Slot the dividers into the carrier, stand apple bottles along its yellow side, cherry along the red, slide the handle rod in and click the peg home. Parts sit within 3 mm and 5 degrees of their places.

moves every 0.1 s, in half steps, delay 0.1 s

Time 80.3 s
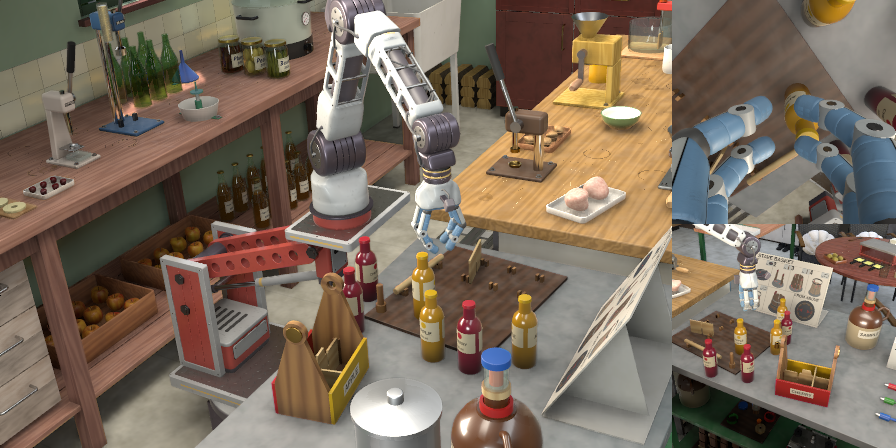C526 R538726676499600500402499482016t518484646i518516647m482516646r482484646e501615751

R548532593501530498500
R546538592502530501500
R545540591502530501500
R543544590501530498500
R541546589501530498500
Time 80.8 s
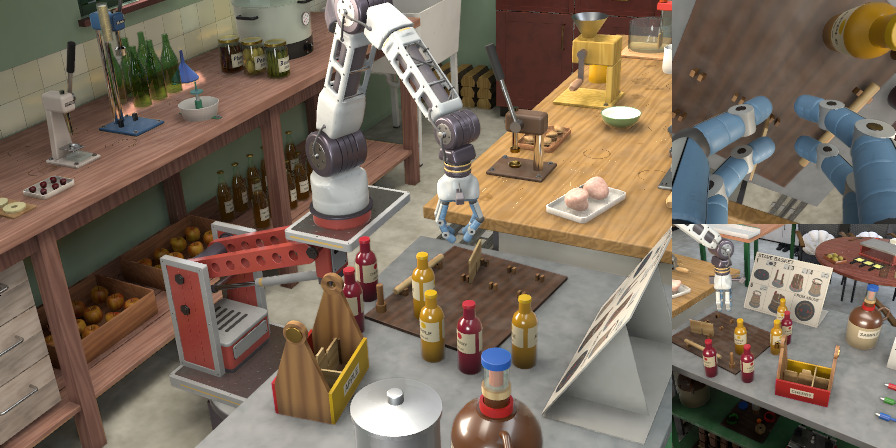C526 R550734698499600500400499507016t518484646i518516647m482516646r482484646e504613758

R540550587500530500500
R539550584500528500500
R531542570501522498500
R523532551503518499500
R512516524
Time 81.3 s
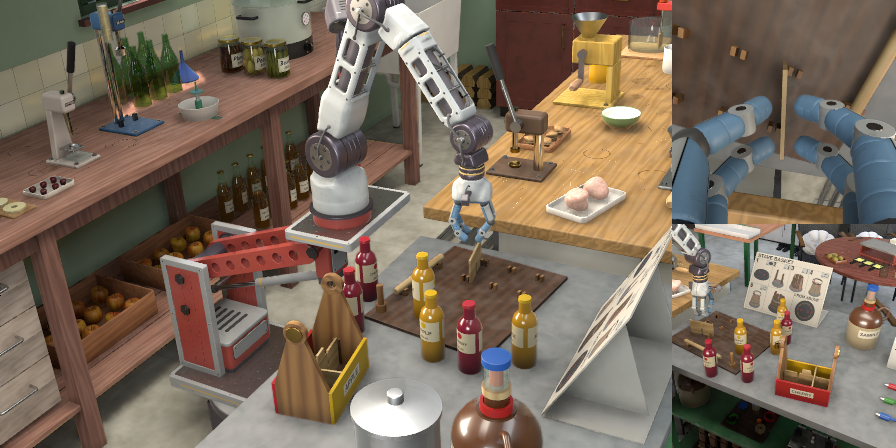C526 R561748722499600500406499533016t518484646i518516647m482516646r482484646e513614763

R504504509
hold
R500500500
hold
hold
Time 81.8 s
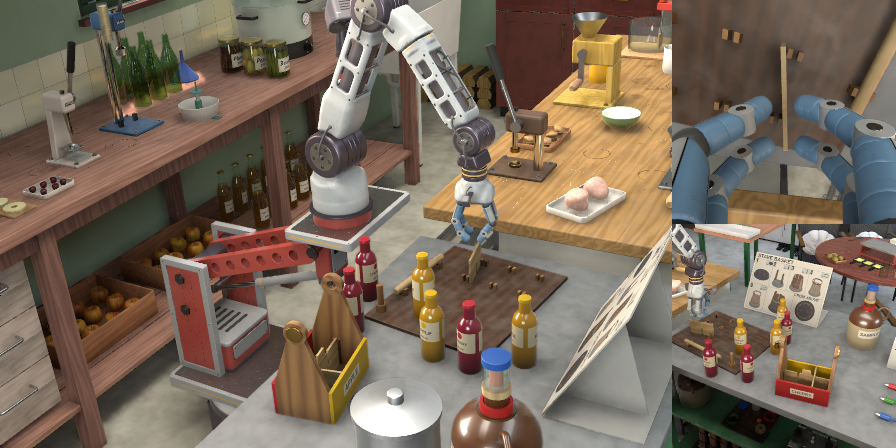C526 R562749724499600501407499536016t518484646i518516647m482516646r482484646e513614763

R499518497
R497538496500502500500
R499546497
R501542498t500501500i500498500m500499500r500501500
R500534500t500504500i500495500m500496500r500504500
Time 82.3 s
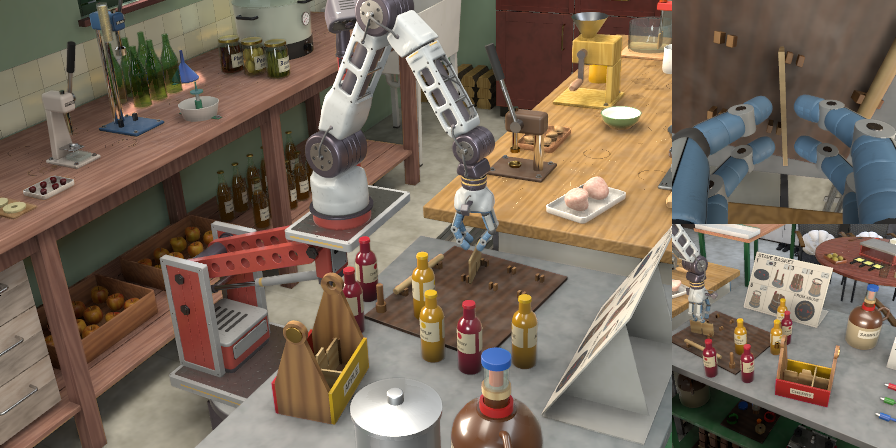C526 R561756724499600501407499537016t518484646i518516647m482516646r482484646e518618759

R500524500t500504500i500495500
R500512500t500504500i500494500m500496500r500504500
Rt500504500i500494500m500495500r500504500
Rt500504500i500494500r500504500
Rt500504500m500495500r500505500
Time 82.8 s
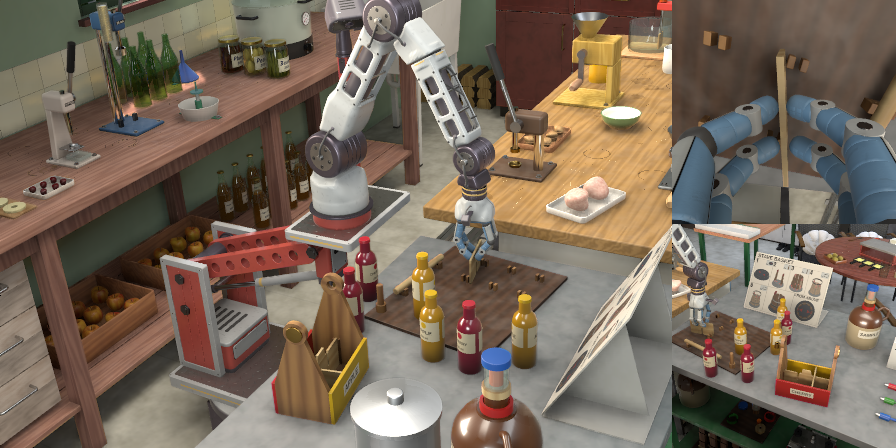C526 R561761724499600501407499537003t518490647i518509647m482510646r482490646e520619757

R500496500t500499500i500499499m500495500r500505500
R500478500t500503498i500494497m500496498r500503498
R497456496500498500500t500508496i500487494m500491495r500509495
R492442477500492500500t500512495i500483492m500485492r500515492
R482440457500486500500i500482491m500485492r500516492
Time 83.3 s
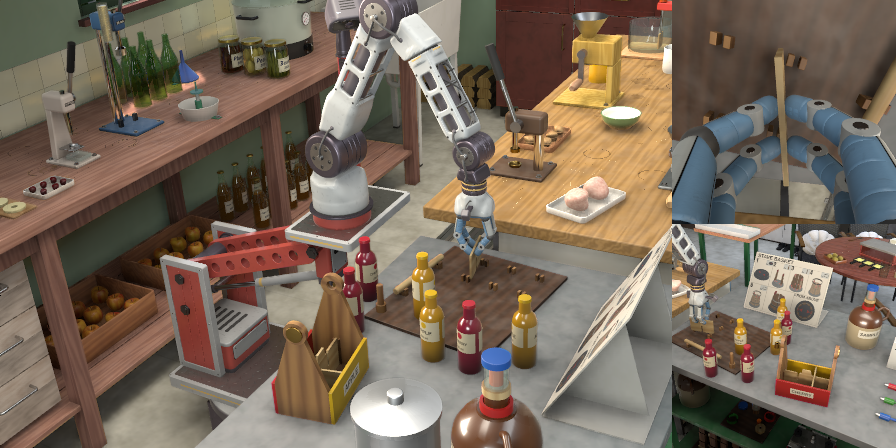C526 R561754723499600501406499535000t518491646i518507647m482508646r482491646e515616760

R473438439500480500500t500512495m500485493
R469436430500476500500r500515493
R468436424500474500500
R466436423500474500500
R466440423500474500500
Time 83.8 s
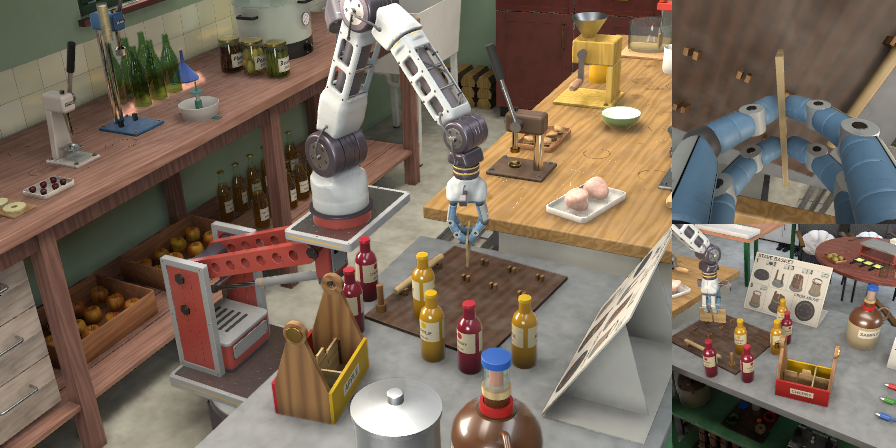C526 R553737705500600501401500516000t518491646i518507647m482507646r482492646e505613760

R464442422499474502500
R463442420499474502500
R463444420500474500500
R461448419500474500500
R458454417500474500500
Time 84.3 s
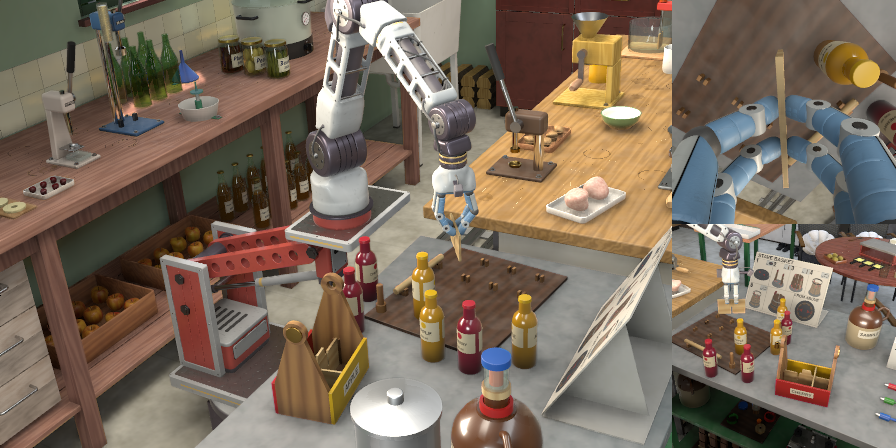C526 R544721684500600502400500491000t518491646i518507647m482507646r482492646e501614754

R454462415500474500500
R453470414499474502500
R451480413499472502500
R447488411500472500500
R445496410498472499500
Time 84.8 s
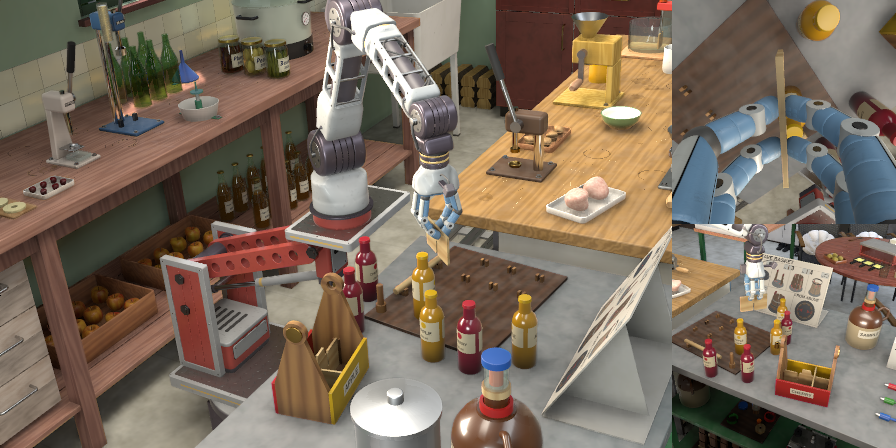C526 R531713661500600502406500466000t518491646i518507647m482507646r482492646e498619741

R444502412498472499500
R444508414500470500500
R441512415500470500500
R439516418499472502500
R434520423499472502500
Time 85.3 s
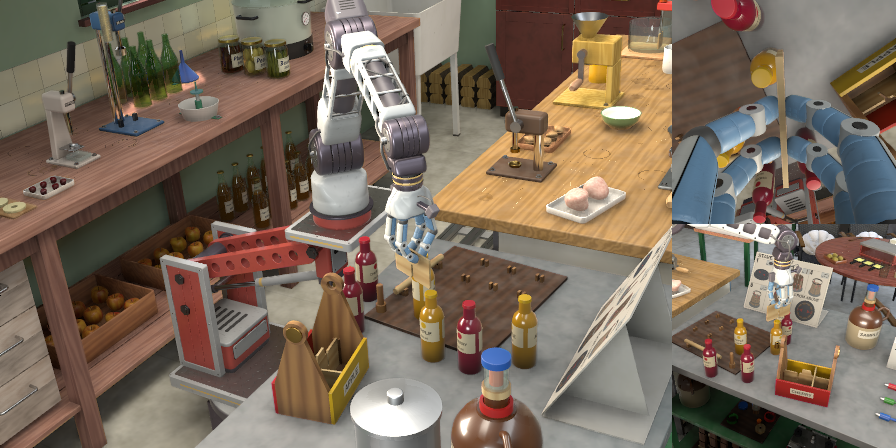C526 R515715637500600502418502442000t518491646i518507647m482507646r482492646e494630724

R430526427498472499500
R424528433498472499500
R422532441500472500500
R419538453500470500500
R414544471498470499500
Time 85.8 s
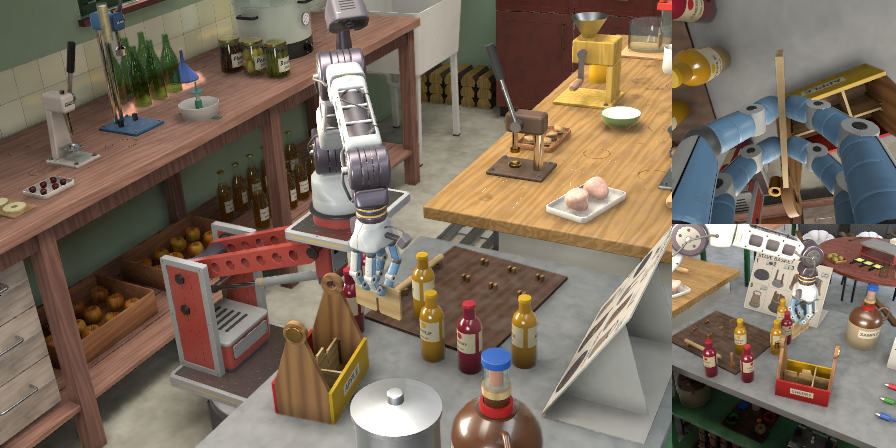C526 R495722619500600503436502423000t518491646i518507647m482507646r482492646e486642710

R414550491498470499500
R420554519500472500500
R429552540500476500500
R447540545499482502500
R467530537499488502500
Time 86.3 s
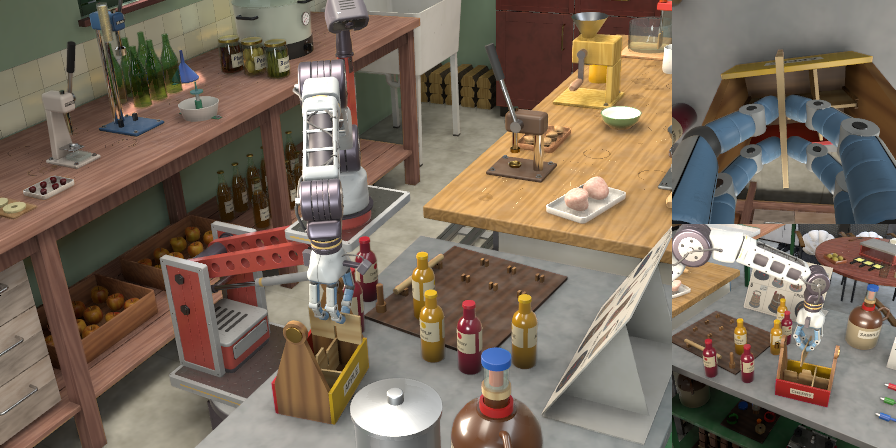C526 R474736622501600503458503409000t518491646i518507647m482507646r482492646e477641711

R484514521500492500500
R495504506
R500500500
hold
R500502500
R500518500497502501500
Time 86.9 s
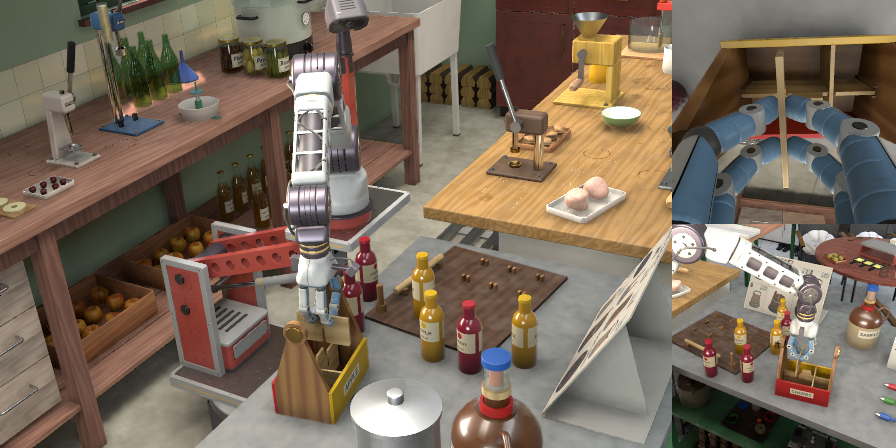C526 R471739626500600503462502407000t518491646i518507647m482507646r482492646e476639712

R499532502
R499532502498500499500
R500526500498500499500
R500526500
R500530500
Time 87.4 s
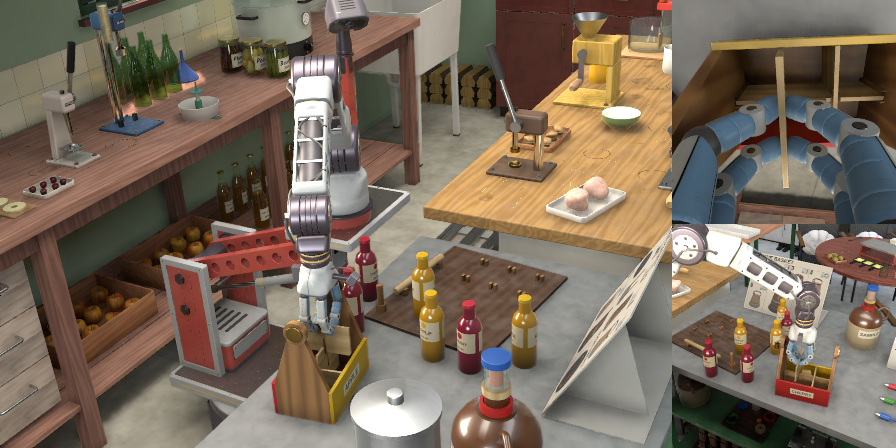C526 R471746626501600501461501408000t518491646i518507647m482507646r482492646e476641711

R500540500
R500548500
R500552500
R500546500
R500534500
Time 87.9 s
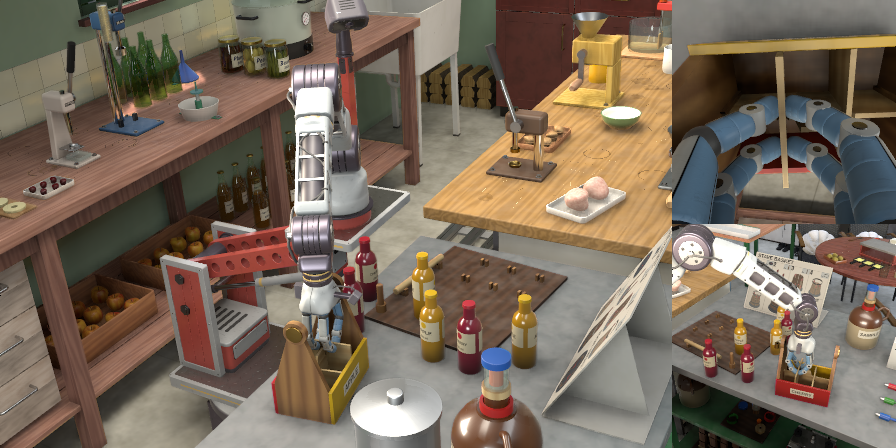C526 R471758626500600501461501408000t518491646i518507647m482507646r482492646e475646707

R500522500
R500510500
hold
R500500500
hold
Rt500509496i500487494m500489495r500511495
Rt500503499i500495499m500496499r500504499
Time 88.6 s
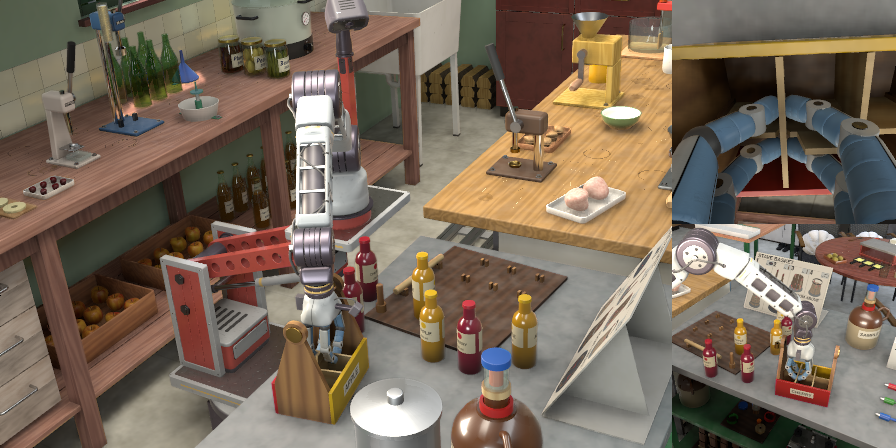C526 R471762626501600501461501408002t518490647i518508647m482509646r482491646e475647706

R500502500t500499500i500501500m500501500r500499500
hold
R500498500
R500476500t500499500i500501500m500501500r500499500
R501448498
R505420487498504499500t500495500i500505500m500504500r500496500
R508408472498508499500t500492500i500510499m500508500r500492500
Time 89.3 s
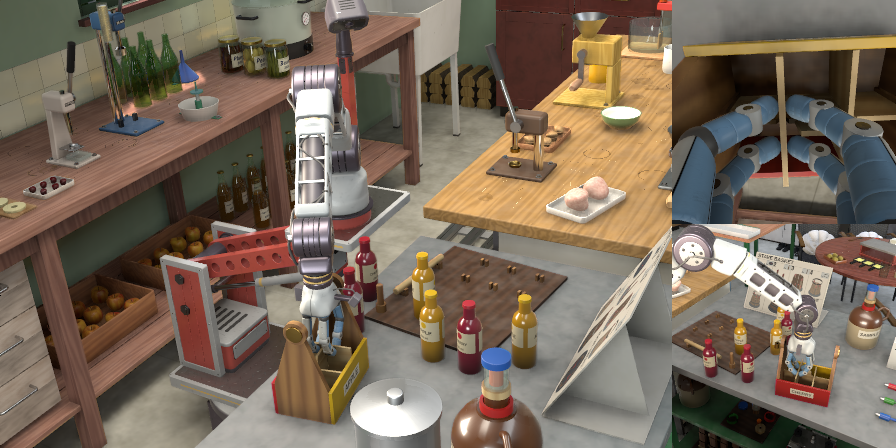C526 R471752625501600500460500408007t518488647i518510647m482511646r482489646e476643709

R517404459496512498500t500490500i500512499m500511500r500489500
R530412452495516497500t500489500i500512500m500512500r500488500
R550422461493520496500i500510500m500510500r500490500
R567432481493522496500i500506500r500494500
R578446514491524495500
